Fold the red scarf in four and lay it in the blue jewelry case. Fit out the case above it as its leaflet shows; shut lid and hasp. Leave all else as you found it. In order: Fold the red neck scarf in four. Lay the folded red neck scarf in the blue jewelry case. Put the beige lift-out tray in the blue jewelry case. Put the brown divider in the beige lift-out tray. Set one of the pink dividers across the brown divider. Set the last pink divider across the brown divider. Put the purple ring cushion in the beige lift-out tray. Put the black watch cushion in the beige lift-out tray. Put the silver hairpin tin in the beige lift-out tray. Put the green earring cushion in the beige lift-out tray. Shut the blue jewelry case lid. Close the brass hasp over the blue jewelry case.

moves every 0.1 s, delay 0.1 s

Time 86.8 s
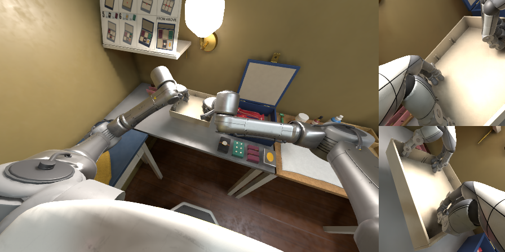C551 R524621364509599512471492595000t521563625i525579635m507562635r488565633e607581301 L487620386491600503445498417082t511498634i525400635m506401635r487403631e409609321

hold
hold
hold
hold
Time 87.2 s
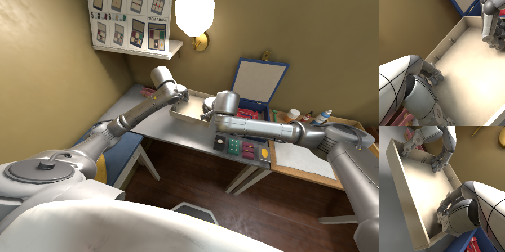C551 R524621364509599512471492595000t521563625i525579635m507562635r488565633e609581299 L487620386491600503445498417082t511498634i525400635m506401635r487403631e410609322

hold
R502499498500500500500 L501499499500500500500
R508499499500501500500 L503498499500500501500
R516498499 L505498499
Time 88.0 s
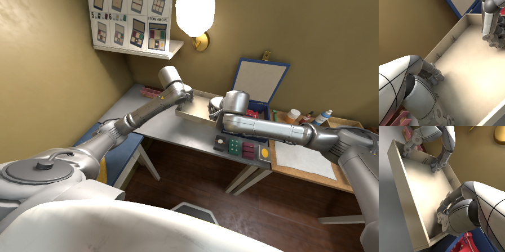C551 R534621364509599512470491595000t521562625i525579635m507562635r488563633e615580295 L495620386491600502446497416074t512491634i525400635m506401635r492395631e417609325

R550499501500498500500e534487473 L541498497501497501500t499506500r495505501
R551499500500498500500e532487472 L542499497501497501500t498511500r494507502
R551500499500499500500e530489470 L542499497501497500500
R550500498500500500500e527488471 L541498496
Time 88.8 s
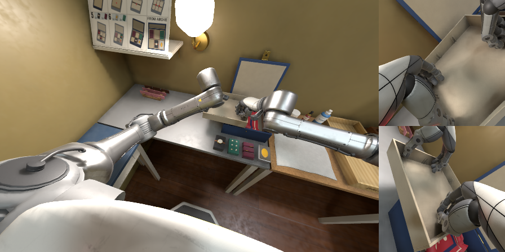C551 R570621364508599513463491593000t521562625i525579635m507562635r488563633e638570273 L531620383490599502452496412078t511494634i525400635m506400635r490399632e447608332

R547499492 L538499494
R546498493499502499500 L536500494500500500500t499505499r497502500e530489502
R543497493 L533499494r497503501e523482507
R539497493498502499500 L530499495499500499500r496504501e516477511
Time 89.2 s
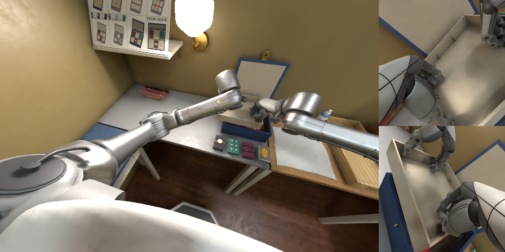C551 R587621361508599512463492593000t521562625i525579635m507562635r488563633e645565262 L548620380489599501452496413077t511494634i525400635m506400635r489398632e462604332

R533498493 L524500495e511477512
R527497494498501498500 L517500496499500499500t499506499r496504500e508480510
R520497496 L510499498499499499500t499507499r497504500e505484508
R514497497 L505499499e502489506
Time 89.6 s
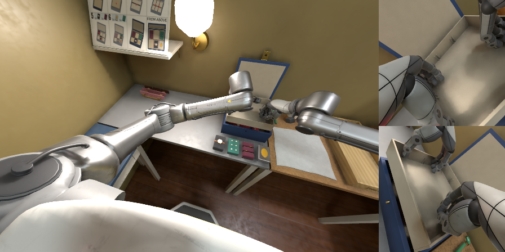C551 R598621359508599510463494593000t521562625i525579635m507562635r488563633e648559255 L559621377490599499451495413079t511495634i525400635m506400635r488400632e468596336

R509498498
L496499501500500500500
hold
hold
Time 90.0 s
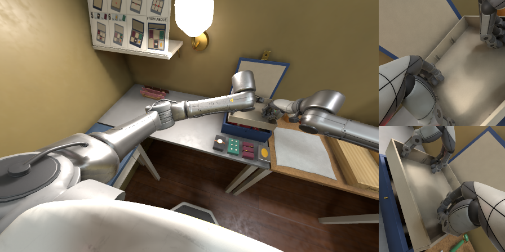C551 R600620359508599509463494593000t521562625i525579635m507562635r488563633e648557254 L561620377491600499452494413080t511496634i525400635m506400635r488401632e469592338

R503501500500502497500 L493504503500500498500
R502503501500502496500 L492508504500500497500
R501505501 L491509504
R502505501 L492507504
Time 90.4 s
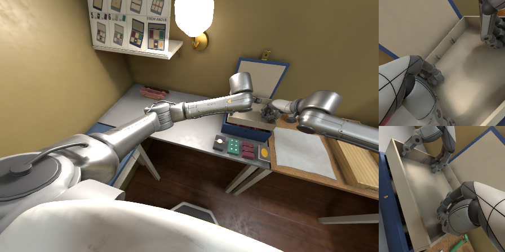C551 R600621359511599509463496593000t521562625i525579635m507562635r488563633e648558255 L561622378494600498451495413080t511497634i525400635m506400635r488401632e468594337

R502503502 L492504505
R502501504 L492502506
R502501504 L492501506
R503502502501502499500 L493502505502500501500
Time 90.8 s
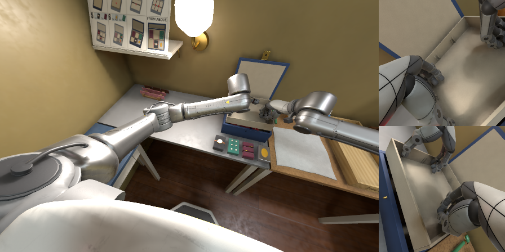C551 R599623361511599509463496593000t521562625i525579635m507562635r488563633e647560257 L560624379494600498451495413080t511497634i525400635m506400635r488401632e467595337

R504503500502502500500 L493503503503500501500
R504505499503502500500 L494503502503500501500
R505506499503502500500 L494504502503500501500
R505506499503502500500 L494504502503500502500
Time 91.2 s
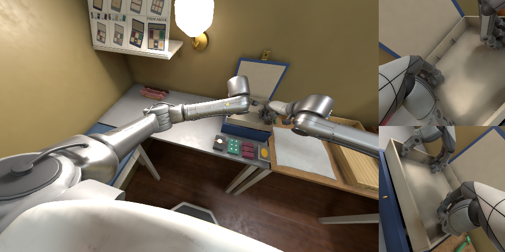C551 R599625361511599512463493593000t521562625i525579635m507562635r488562632e647562256 L560625379493600501452498413081t511498633i525400635m506400635r488402632e466596337

R505505499502501500500 L493503502
R505505499502501500500 L493503502502500501500
hold
hold
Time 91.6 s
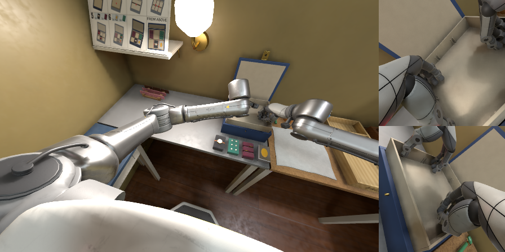C551 R599627361509598515463490592000t521562625i525579635m507562635r488561632e647565255 L560626379492600504452500412081t511498633i525400635m506400635r488402632e466596337

hold
R504502499500502500500 L493503502
R504506499 L493506502500500502500
R504509499 L493509502
R504509498 L493509502
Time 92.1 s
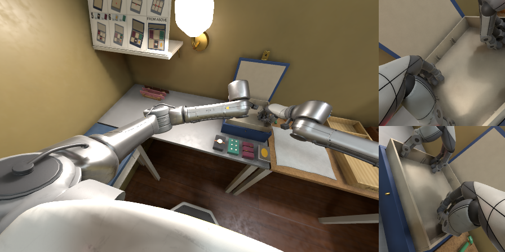C551 R599628361509599515464489593000t521562625i525579635m507562635r488561632e647566254 L560627379491600504452500413081t511497633i525400635m506400635r488402632e467597336

R504509498 L493510501
R504509499500502500500 L493511502
R504510499 L493511502
R504510499e499504500 L493511502
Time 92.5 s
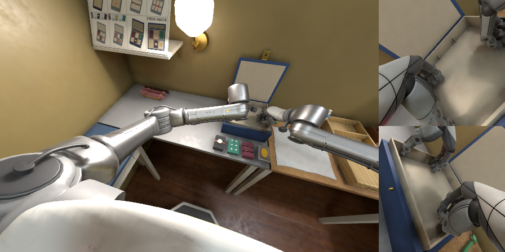C551 R599632360508599515464489593000t521562625i525579635m507562635r488562633e647569254 L560631379491599504452499413080t511497634i525400635m506400635r488401632e466598335

R504509499 L493509502
R504506500 L493508502
R504504499 L493505502
hold
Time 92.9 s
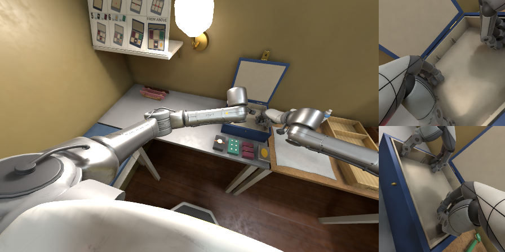C551 R599636361508599515464489593000t521562625i525579635m507562635r488562633e646571254 L560635379491599504452499413080t511497634i525400635m506400635r488401632e466600334

hold
hold
R502500500 L496501501
R500499500499501499500 L498500501
R497497501 L502498499499500501500
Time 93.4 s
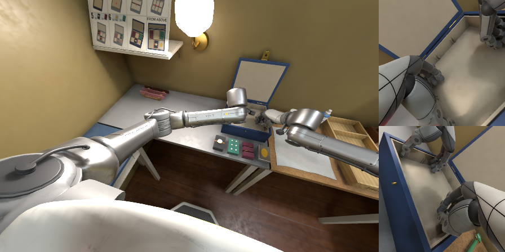C551 R599637361508599515464489593000t521562625i525579635m507562635r488561632e646571254 L560635379491599504452499413080t511497634i525400635m506400635r488401632e466600334

R494492502499501499500r500492497 L505493498t500499500
R494480501499501500500r500493497 L505481498499500500500t501496501
R495469500 L503469498t501496501e506484508
R498465499500501500500 L497465498t500499500e501483509
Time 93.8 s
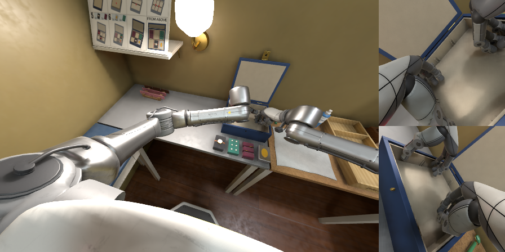C551 R597633361509599513465491593000t521562625i525579635m507562635r488553629e646569256 L562633379490599503451498413082t511498634i525400635m506400635r486403633e469598334

R502466498500502500500 L489467499500499499500e495487509
R508475496499505501500 L474476500501498498500
R515486493498509502500 L459486501501497498500
R519492491498511502500 L449493502501496498500
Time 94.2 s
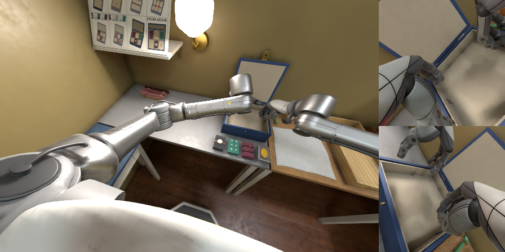C551 R599621361509599512468491594000t521563625i525579635m507562635r488552628e648561255 L558620378492600504453499412080t511497634i525400635m506400635r485403633e465594338

R522494489498511502500 L445495502501495498500
R522495489498511503500 L444496502501495497500
R523496489497512503500 L444496502501496497500e451508496
R523495489497512502500 L444497502501496498500e450505494
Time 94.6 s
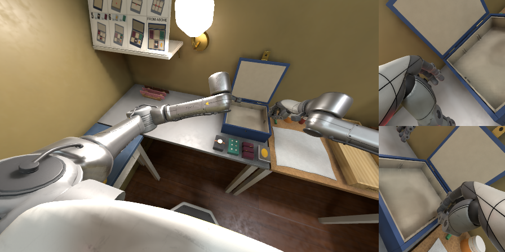C551 R608619356506599508484493598000t521563625i525579635m507562635r488552628e650558249 L537618379496600506458503409081t511497634i525400635m506400635r485403633e447600337

R522494490498512502500 L444497502501495498500e452505491
R522495489498512502500 L443497502501495498500e452505488
R522496489498512502500 L443497502501496498500e451503486
R522495489498511502500 L443496503501496498500e451501484
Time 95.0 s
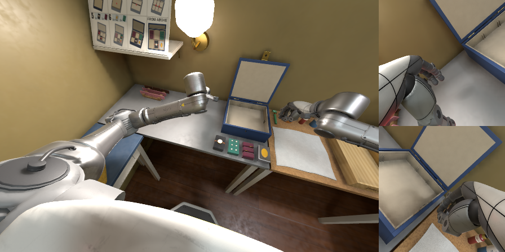C551 R617617352503600504501496600000t521563625i525579635m507562635r488552628e652556244 L515616380499600507464507407081t511497634i525400635m506400635r485403633e426602334

R521495490498511502500 L446496502501495498500e454499483
R517496492498509502500 L456497501501496498500
R512497494498507501500 L468498501
R507498496 L483499500500499499500
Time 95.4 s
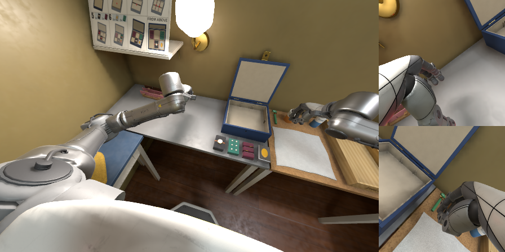C551 R626616348500600501516499599000t521563625i525579635m507562635r488552628e653553239 L494615382502600510470510405081t511497634i525400635m506400635r485403633e407602327

R502498498500501500500 L494500500500499500500
hold
hold
hold
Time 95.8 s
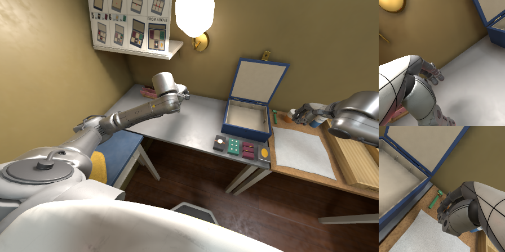C551 R628615348500600500519500598000t521563625i525579635m507562635r488552628e653552239 L490615382503600510471510405081t511497634i525400635m506400635r485403633e403602325

R499499499
L499499499
Lt499503501i500496501m500498501r500508499
Lt499508501i500492501m500494501r501531489
Lt498511499i500492500m501490500r503550464
Lt499509499i500492499m501489500r504542448
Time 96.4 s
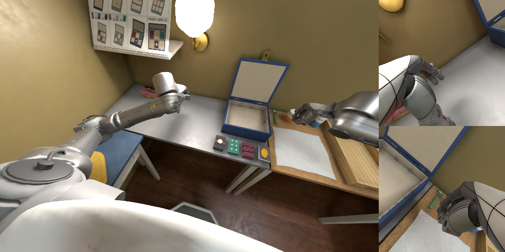C551 R628615348500600500519500598000t521563625i525579635m507562635r488552628e653552239 L490615382503600510471510405088t510501635i525395636m506398636r486416630e403602325

Lr503520454
hold
Lm500499499r500500491
Lr500500497
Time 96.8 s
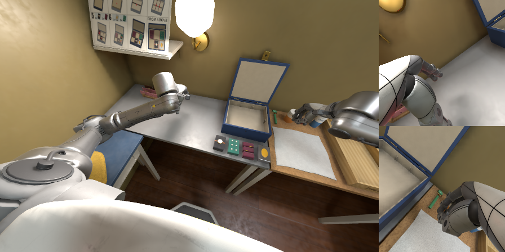C551 R628615348500600500519500598000t521563625i525579635m507562635r488552628e653552239 L490615382502600510471510405104t509510633i525388635m507387636r490457575e403602325

L496500502t501494501i500505501m500504500
L489502506502501499500t501490501i500509501m500507500
L479504513503502498500t502488500i500511500m500510500
L468507521505503498500t502489500i500510500m500510500
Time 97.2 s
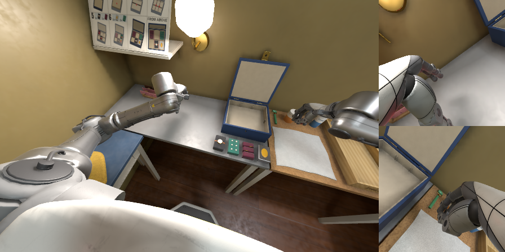C551 R628615348500600500519500598000t521563625i525579635m507562635r488552628e653552239 L488615383503599510470511405096t510504634i525393636m507391635r490457572e402602324

L459510527506504498500t502490500i500509500m500511500
L454511530507505497500t502490500i500510500m500511500
L452511531507505497500t502490500i500510500m500511500
L452511531507505497500t502489500i500510500m500511500
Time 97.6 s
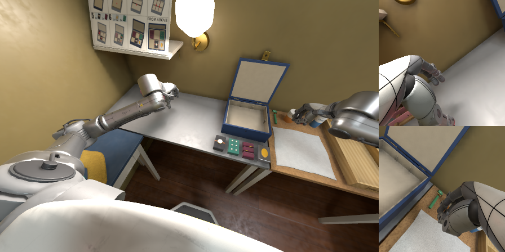C551 R628615348500600500519500598000t521563625i525579635m507562635r488552628e653552239 L473619394506598517465519408069t512491634i525406636m507405635r490457572e389600316

L453511532507505497500t502490500i500510500m500511500
L455512532507505497500t501491500i500510500m500511500e480490486
L459511532507504497500t501491500i500511499m500511500e487490493
L467509533505502498500t501492501i500511500m500511500e495492501
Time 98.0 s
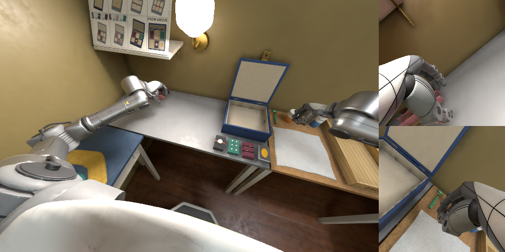C551 R628615348500600500519500598000t521563625i525579635m507562635r488552628e653552239 L455624408512596525459528413044t514478634i525419636m507418635r490457572e379596308

L477508534503501498500t501491500m500511500
L485507535t501496500i500505500m500505500
L490506535t501496500i500504500m500504500
L492505535t500501500i500502500m500501500
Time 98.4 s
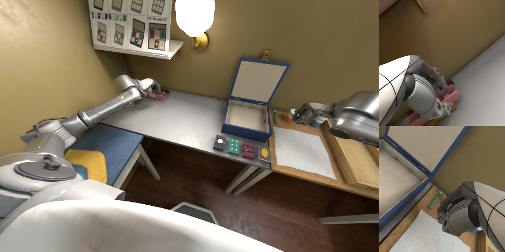C551 R628615348500600500519500598000t521563625i525579635m507562635r488552628e653552239 L444628422515595529458533415022t515469634i525430636m507431635r490457572e379592311

L492505535501500500500t500493499i500504499m500505499r500499498
L492505535t500499500i500501500m500501500r500500499
L492505535t500496499i500502499m500502499
L493505535t500501500i500499500m500498500
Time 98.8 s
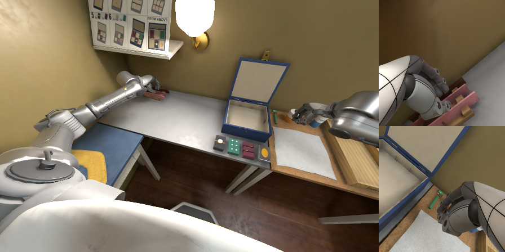C551 R628615347500600500519500598000t521563625i525579635m507562635r488552628e653552238 L441631437515594529458533416015t516465634i525434635m507435635r490456571e386589320

L493505534
L493505533t500501501
L495504527
L497502519
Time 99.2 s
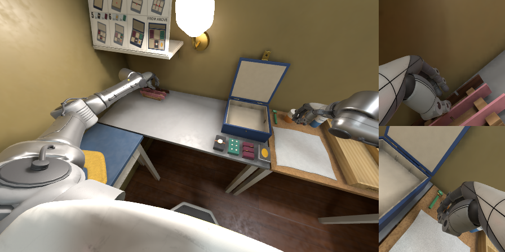C551 R628615347500600500519500598000t521563625i525579635m507562635r488552628e653552238 L437634451515594529458533416017t516466634i525433635m507433635r490457571e396584331

L498500510
L499499504
hold
hold
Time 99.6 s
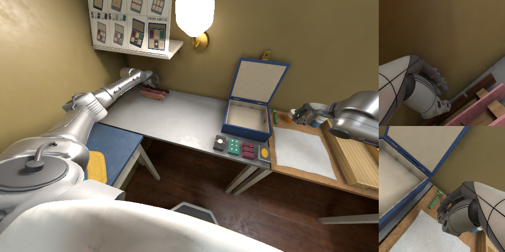C551 R628615347500600500519500598000t521563625i525579635m507562635r488552628e653552238 L436634457515594530458533416017t516466635i525433635m507433635r490457571e403582335

hold
hold
L501499498
L502498498
hold
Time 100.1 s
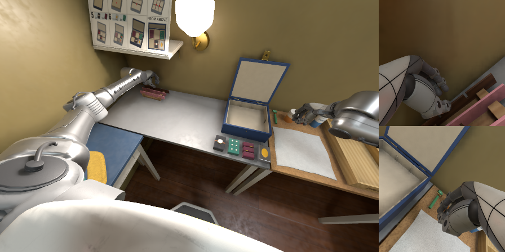C551 R628615347500600500519500598000t521563625i525579635m507562635r488552628e653552238 L436634457515594530458533416017t516466635i525433635m507433635r490457571e403582335

L501498498
hold
hold
L500502497500499500500
L500506497
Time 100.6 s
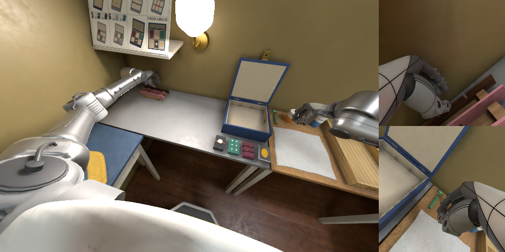C551 R628615347500600500519500598000t521563625i525579635m507562635r488552628e653552238 L436634457515594530458533416017t516466635i525433635m507433635r490457571e403582335

L500510497
L500511498
L500512498
L500510498
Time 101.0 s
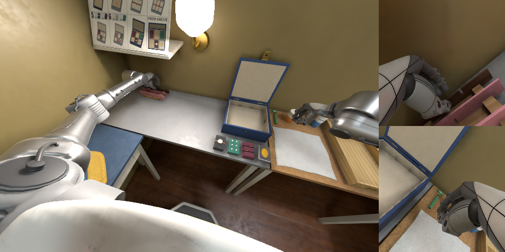C551 R628615347500600500519500598000t521563625i525579635m507562635r488552628e653552238 L436639457515594530458533415017t516466635i525433635m507433635r490457571e404584335

L500505498
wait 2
Lt500498500i500501500m500501500
Lt501495500i500504500m500504500
Lt501495500
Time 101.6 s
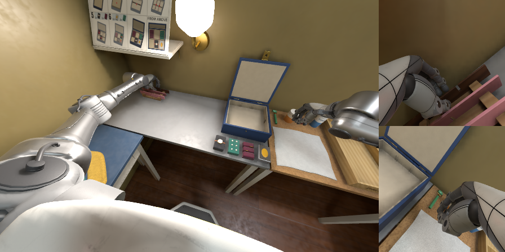C551 R628615347500600500519500598000t521563625i525579635m507562635r488552628e653552238 L436641457515594530458533415015t516464634i525433635m507433635r490457571e405585335

Lt501495500i500504500m500505500
Lt501495500i500504500m500505500
Lt501496500i500504500m500505500
Lt500500499i500505500m500505500
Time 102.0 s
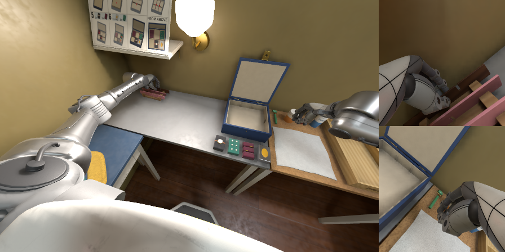C551 R628615347500600500519500598000t521563625i525579635m507562635r488552628e653552238 L436641457515594530458533415004t517459635i526438635m507439635r490457571e405585335

Lt500501499i500499500m500505500
Lt501493498i499502499m499501499
Lt502484496i499505498m499503498r500499498
Lt503477492i498509497m499506496r500500497
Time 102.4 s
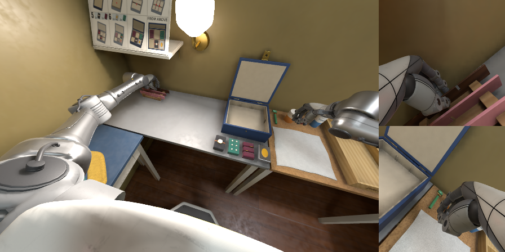C551 R628615347500600500519500598000t521563625i525579635m507562635r488552628e653552238 L436641457515594530458533415002t517459634i525440635m507442635r490457571e405585335

Lt502479492i498510496m499508495r500500497
Lt502481492m499509495r500500497
Lt502481493r500500497
Lt502481493r500500497
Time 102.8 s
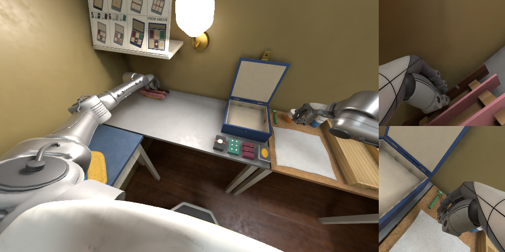C551 R628615347500600500519500598000t521563625i525579635m507562635r488552628e653552238 L436641457515594530458533415000t517456634i525440635m506442635r490456567e405585335

Lt501481493r500500497
Lt501481492r500499497
Lt501481492r500499497
L500495498t501481492
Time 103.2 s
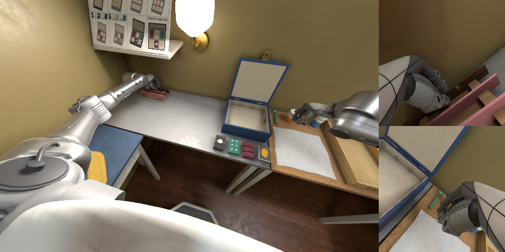C551 R628615347500600500519500598000t521563625i525579635m507562635r488552628e653552238 L436641457515594530458533415000t517456634i525440635m506442635r490456563e405585335

L500490498t501481493r499499498
L501483495t501481493
L502479490t501481493r500498499
L503481479t501481492
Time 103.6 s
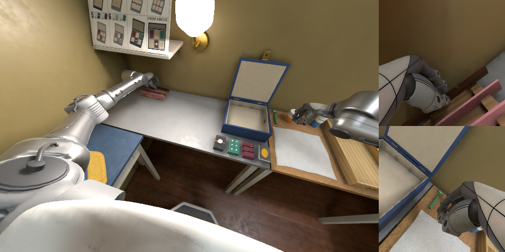C551 R628615347500600500519500598000t521563625i525579635m507562635r488552628e653552238 L437637456514594530459533415000t517456634i525440635m506442635r489455561e403585334

L505485467499500500500t500481492m500508496
L507490456t500481492
L509493449499500500500t500481492
L509495447t500481492
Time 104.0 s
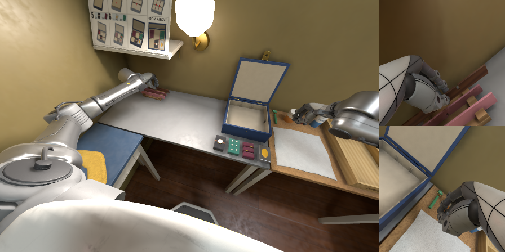C551 R628615347500600500519500598000t521563625i525579635m507562635r488552628e653552238 L439631442514595529459532415000t517456634i525440635m506442635r489453560e390586326

L510495446t500481492
L509495447499500500500t500481492e476505471
L511495448498500500500t500481492e480504473
L515495453t499481492e487505480
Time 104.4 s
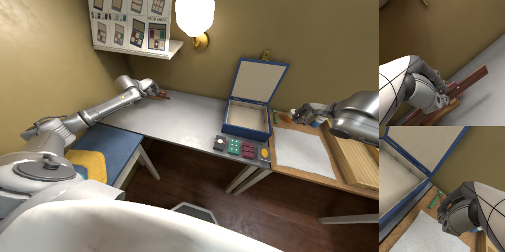C551 R628615348500600500519500598000t521563625i525579635m507562635r488552628e653552238 L443629420513595529459532414000t517456634i525440635m506442635r489453560e378591311

L522495458498501500500t499481492e495508487
L533494468497500501500t499481492e506511499
L543493475497500501500t499481492
L549493481497500501500t499481492
